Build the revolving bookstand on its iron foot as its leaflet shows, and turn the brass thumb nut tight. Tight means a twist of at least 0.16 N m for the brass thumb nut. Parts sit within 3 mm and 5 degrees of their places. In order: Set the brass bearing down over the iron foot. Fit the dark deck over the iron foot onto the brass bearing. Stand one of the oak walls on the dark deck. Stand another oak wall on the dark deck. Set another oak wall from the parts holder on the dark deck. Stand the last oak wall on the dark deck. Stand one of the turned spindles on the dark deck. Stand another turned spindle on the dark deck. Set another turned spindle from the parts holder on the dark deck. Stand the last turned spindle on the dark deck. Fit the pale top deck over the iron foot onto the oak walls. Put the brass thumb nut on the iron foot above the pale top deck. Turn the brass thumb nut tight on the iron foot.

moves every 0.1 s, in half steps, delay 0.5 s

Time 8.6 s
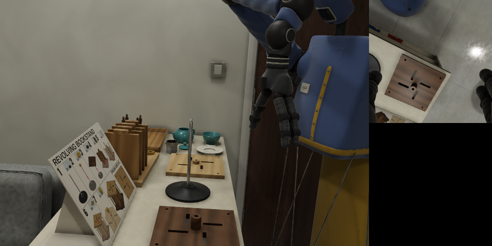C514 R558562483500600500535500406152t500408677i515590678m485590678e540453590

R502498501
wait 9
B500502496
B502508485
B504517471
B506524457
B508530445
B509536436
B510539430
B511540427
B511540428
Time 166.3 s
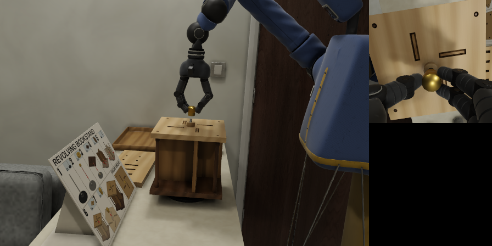C514 R504562557497600501404497529020t500477676i515520678m485520677e550437651

R501504498496500500500
R502508496m500490497
R503508499
R503508497
R502508496
R502508496
R503506499
R503508499
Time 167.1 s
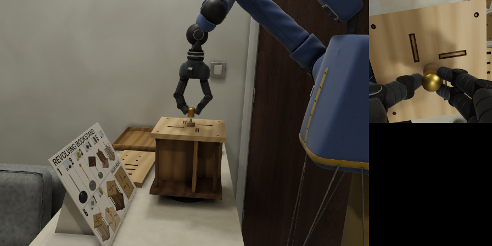C514 R504564557497600499404498529020t500477676i515520678m485520677e549439652

R502508496
R502496496
hold
hold
hold
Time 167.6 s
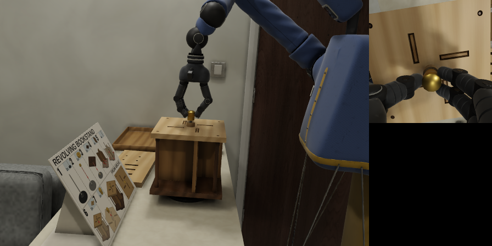C514 R504567557497600499404498529020t500477676i515520678m485520678e548440652

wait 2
R502498496498540499500
R502498496498582499500
R502498496500598500500
R503498495500600500500
R503498495500600500500e479530503
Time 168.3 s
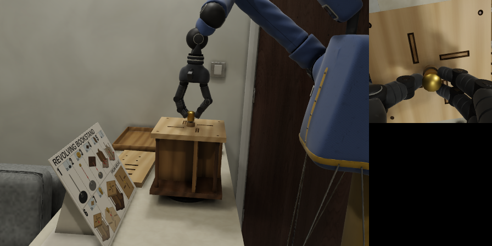C514 R504567557497600499404498529020t500477676i515520678m485520678e547440652

R502498496501600498500
R502498496501600498500
R502498496500600500500
R502498496500598500500e481532507
R502496496498598499500
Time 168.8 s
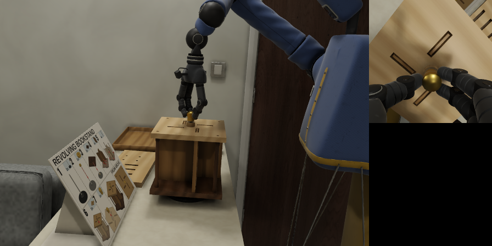C514 R504567557498600500451499587020t500477676i515520678m485520678e543447655

R502496496498600499500
R502496496500600500500e482530505
R502498496501600498500
R503496495501600498500
R503496497500596500500e487530509
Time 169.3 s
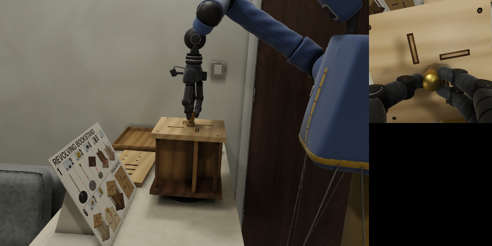C514 R503567557500600501540499592020t500477676i515520678m485520678e538455656

R503498497500592500500e501502507
R503498497498590499500e506490505
R504496495500590500500
R504496495500594500500
R504498495498594499500e491520509
